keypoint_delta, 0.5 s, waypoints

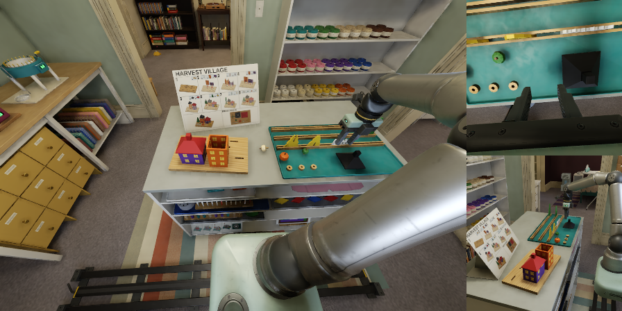R 446 453 432, -1 100 1, 100 1 4, 40. Base. Head -2 51. Camera 589, 0 78 62, 100 0 0

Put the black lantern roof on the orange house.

R592524498501500499501499501 B500500500
